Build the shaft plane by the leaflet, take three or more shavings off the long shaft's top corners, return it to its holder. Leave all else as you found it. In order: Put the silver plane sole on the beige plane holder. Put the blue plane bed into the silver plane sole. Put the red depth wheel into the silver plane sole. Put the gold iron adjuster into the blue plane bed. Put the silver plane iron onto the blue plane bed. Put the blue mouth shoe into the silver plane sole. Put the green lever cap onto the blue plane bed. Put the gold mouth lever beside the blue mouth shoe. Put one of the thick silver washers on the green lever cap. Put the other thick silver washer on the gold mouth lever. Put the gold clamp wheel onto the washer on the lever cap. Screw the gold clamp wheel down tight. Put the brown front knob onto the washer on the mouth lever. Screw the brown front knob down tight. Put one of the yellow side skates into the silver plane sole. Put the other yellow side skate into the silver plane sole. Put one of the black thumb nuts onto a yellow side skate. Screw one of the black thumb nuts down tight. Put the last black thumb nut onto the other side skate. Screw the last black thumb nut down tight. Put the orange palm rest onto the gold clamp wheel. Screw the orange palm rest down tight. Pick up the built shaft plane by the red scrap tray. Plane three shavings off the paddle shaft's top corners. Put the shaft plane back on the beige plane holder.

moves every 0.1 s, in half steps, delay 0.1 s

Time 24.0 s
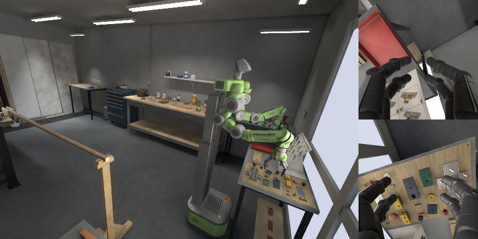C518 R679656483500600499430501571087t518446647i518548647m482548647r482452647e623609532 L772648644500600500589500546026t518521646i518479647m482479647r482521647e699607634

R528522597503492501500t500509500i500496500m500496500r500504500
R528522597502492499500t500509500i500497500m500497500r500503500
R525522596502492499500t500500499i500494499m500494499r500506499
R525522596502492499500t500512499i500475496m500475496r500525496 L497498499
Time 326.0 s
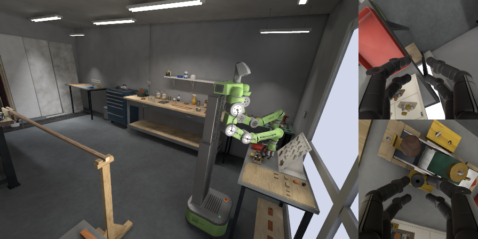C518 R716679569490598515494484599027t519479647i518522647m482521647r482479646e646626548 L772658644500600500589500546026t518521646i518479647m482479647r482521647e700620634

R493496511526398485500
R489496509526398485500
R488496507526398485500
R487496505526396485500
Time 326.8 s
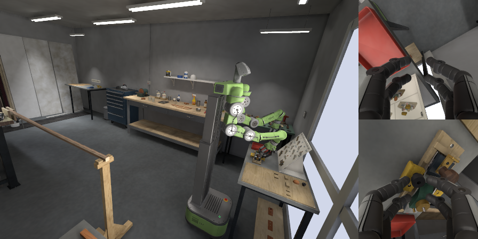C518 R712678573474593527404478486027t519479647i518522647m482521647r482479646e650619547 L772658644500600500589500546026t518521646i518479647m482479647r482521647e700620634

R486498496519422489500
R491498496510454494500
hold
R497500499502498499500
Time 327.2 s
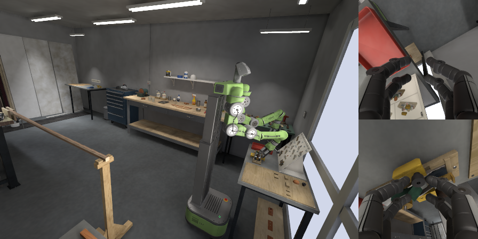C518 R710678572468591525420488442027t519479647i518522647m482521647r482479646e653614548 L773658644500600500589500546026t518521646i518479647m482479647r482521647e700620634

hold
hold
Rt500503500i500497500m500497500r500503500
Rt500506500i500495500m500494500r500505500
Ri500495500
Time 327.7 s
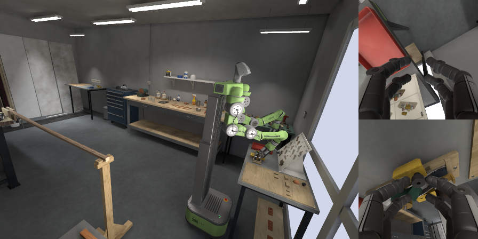C518 R710678572468591525420488441025t519480647i518521647m482520647r482480647e653614548 L772658644500600500589500546026t518521646i518479647m482479647r482521647e700620634

Rt500503500i500498500m500494500r500505500
Rt500503499i500496499m500497499r500502500
Rt500506497i500491496m500494497r500506497
R497498499497506499500t500508496i500488495m500492496r500508496
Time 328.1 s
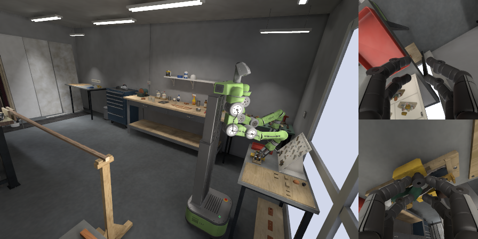C518 R710678572468591525420488441021t519482647i518519647m482514646r482485646e653614548 L773658644500600500589500546026t518521646i518479647m482479647r482521647e700620634

R501500502490532503500t500508497i500489496r500507497
R505500501484564509500t500509498i500489497r500505499
R508500502479586512500r500502500
R510502501476598514500t500508497
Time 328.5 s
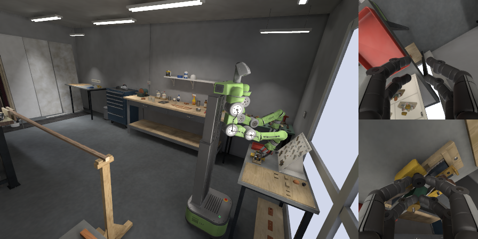C518 R711678572473592527406481472020t518483647i518519647m482507643r482492643e651617547 L772658644499600500589500546026t518521646i518479647m482479647r482521647e700620634

R509502499474602515500
R510502497474604515500i500487496m500499500
R508502493474604515500
R507502492474604515500
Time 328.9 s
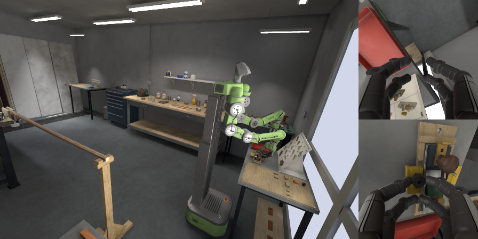C518 R714679572484595525417473549019t518483646i518519647m482507643r482492643e648623547 L773658644499600500589500546026t518521646i518479647m482479647r482521647e700620634

R505502488475604517500
R502502487477604516500
R500502488476604514500
R499500487474602515500
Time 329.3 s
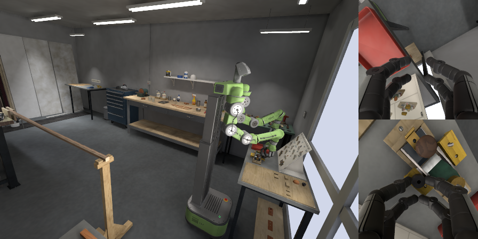C518 R716680569490598517480481596018t518483646i518517647m482507643r482492643e646627548 L773658644499600500589500546026t518521646i518479647m482479647r482521647e700620634

R495500487474602515500
R492500486474604515500i499490496
R490498487474604515500
R489498488474602515500
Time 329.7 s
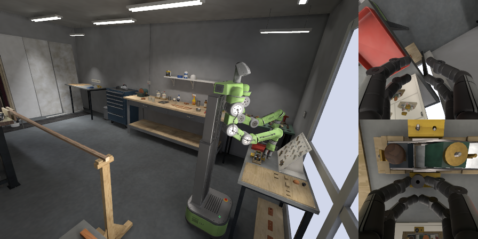C518 R715680566487599506556502583018t518483647i518516646m482507643r482492643e647629549 L772658644500600500589500546026t518521646i518479647m482479647r482521647e700620634

R488498491474602515500
R484496493474604515500i499492498
R484496496474602515500
R483496498476600514500
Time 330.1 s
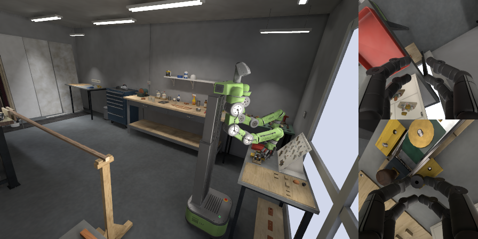C518 R713680565478598500596521517018t518482647i518516646m482507643r482492643e650629550 L773658644500600500589500546026t518521646i518479647m482479647r482521647e700620634

R484496500477592513500
R487498501482576513500
R491498501489544509500
R494498501495516503500
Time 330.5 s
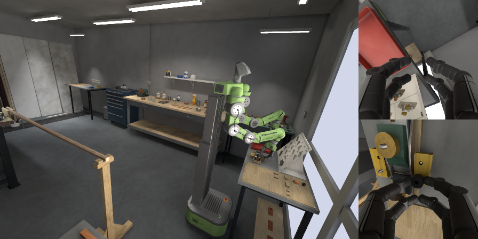C518 R710679565470595501585528455018t518482647i518516646m482507643r482492643e653626550 L773658644500600500589500546026t518521646i518479647m482479647r482521647e700620634

R496500500
hold
Rt500507498i499494499
Rt500502499i500498500
Rt500499500i500501500m500501500r500499500
Rt500499500i500501500m500502500r500498500
Rt500498500i500502500m500503500r500497500
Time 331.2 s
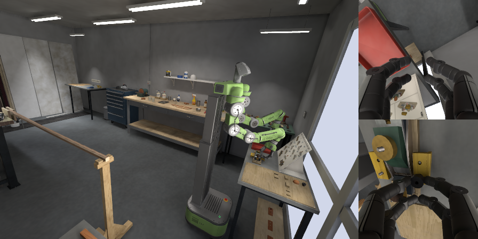C518 R710679565470595501583527452020t518481647i518517646m482507643r482492644e653625550 L773658644499600500589500546026t518521646i518479647m482479647r482521647e700620634

Rt500497500i500502500m500503500r500497500
Rt500496500i500503500m500504501r500496501
Rt500498500i500503500
Ri500502500m500505501r500495501
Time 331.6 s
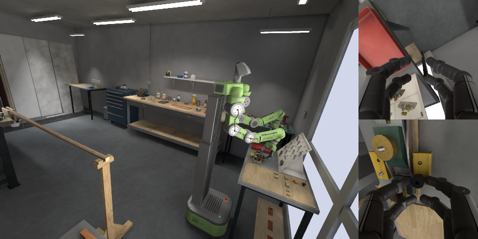C518 R710679565469595501583527452026t518478647i518520646m482510643r482489644e653625550 L772658644500600500589500546026t518521646i518479647m482479647r482521647e700620634

Rt500501499i500501500m500506501r500495501
R499498498502494499500
R501498497509466495500
R505500497516436491500i500499500m500502501r500498501
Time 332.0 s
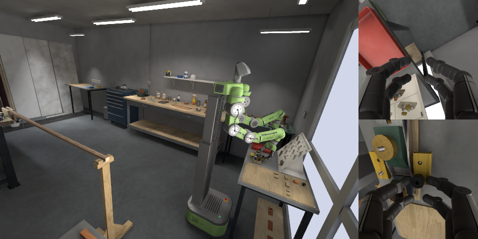C518 R710679565469595501584528453027t518478647i518521646m482516645r482484645e653625551 L772658644500600500589500546026t518521646i518479647m482479647r482521647e700620634

R508500498523416487500m500503501r500497501
R511500499526404485500i500500501m500503501r500496501
R510500501526398485500m500503501
R509500504526398485500
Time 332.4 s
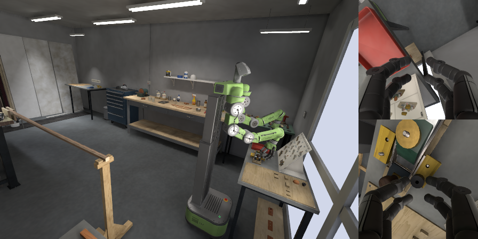C518 R712680564478597500597522513027t518478646i518521646m482519646r482481646e651626550 L772658644499600500589500546026t518521646i518479647m482479647r482521647e700620634

R508500507524398486500
R508498509525398483500
R504498511526398485500m500501500
R502498512526396485500
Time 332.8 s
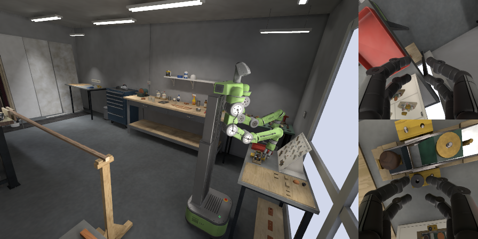C518 R715680566487599506559503581027t518478646i518522647m482521646r482479646e648626549 L773658644499600500589501546026t518521646i518479647m482479647r482521647e700620634

R500498512526396485500
R498496513526398485500
R495496512526398485500
R493496511526398485500
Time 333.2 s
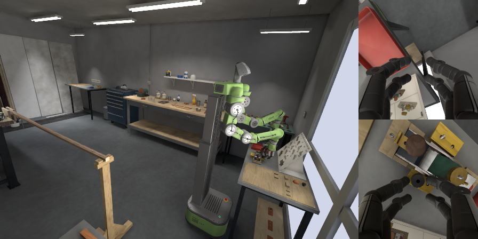C518 R716680569489598516484482597027t518478646i518522647m482521646r482479646e646625548 L772658644500600500589500546026t518521646i518479647m482479647r482521647e700620634

R490496510526398485500
R489496509525398483500
R485496506525398483500
R483496503526398485500
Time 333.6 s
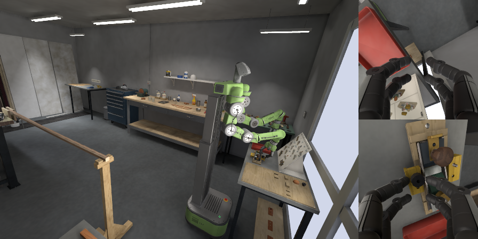C518 R714679572484595525420472553027t518478646i518522647m482521646r482479646e648622547 L773658644500600500589500546026t518521646i518479647m482479647r482521647e700620634

R484496500526396485500
R483496498526398485500
R486496496523408487500
R488498495519424489500
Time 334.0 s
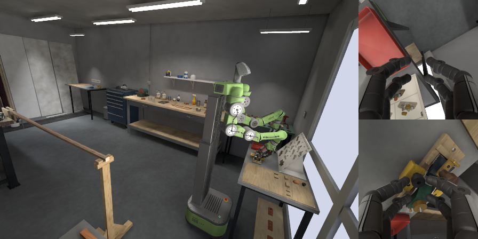C518 R711678573473592527405480476027t518478646i518522647m482521646r482479646e651617547 L772658644500600500589500546026t518521646i518479647m482479647r482521647e700620634

R491500496512454493500
hold
hold
R497498499
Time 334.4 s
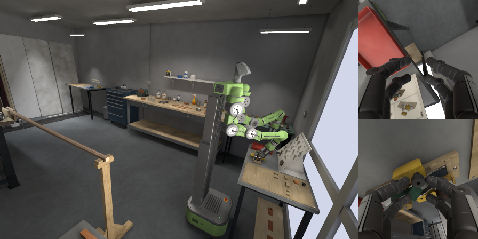C518 R710678572468591525420488441027t518478646i518522647m482521646r482479646e653614548 L773658644500600500589500546026t518521646i518479647m482479647r482521647e700620634

Rt500502500i500496499m500498500r500501500
Rt500504500i500494499m500496500r500504500
Rt500504500m500496500
Rt500504500i500500501m500496500
Rt500499500i500501500m500496500r500504501
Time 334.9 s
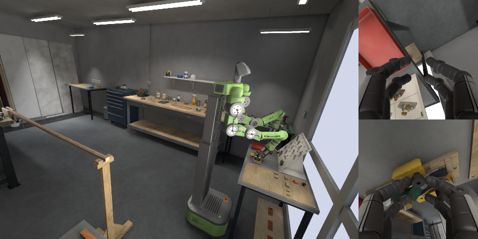C518 R710678572468592525420488442022t518481646i518519647m482519646r482482646e653614548 L772658644500600500589500546026t518521646i518479647m482479647r482521647e700620634

Rt500499500m500496500
Rt500503499i500494498m500497499r500502499
Rt500508498i500489497m500493497r500507497
R497498499498504501500t500509497i500487496m500492496r500507496
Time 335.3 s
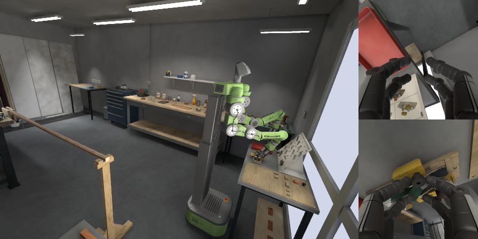C518 R710678572468592525420488442023t518481647i518519647m482514646r482485647e653614548 L773658644500600500589500546026t518521646i518479647m482479647r482521647e700620634

R501500502491534505500e499488498 Le503502501
R506500503484568509500m500497499
R509500504476592511500r500501500
R510502501473604513500t500507498
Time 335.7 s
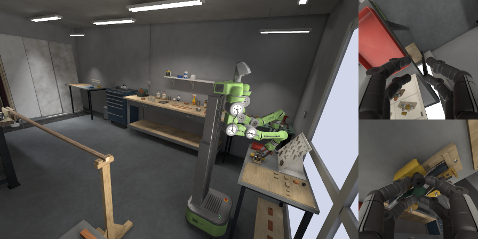C518 R711678572472592527408482465020t518482646i518518647m482507643r482492643e652614547 L773658644499600500589501546026t518521646i518479647m482479647r482521647e700621634

R511502499472608516500
R511502496473610518500
R509502492472612516500
R507502489474608515500
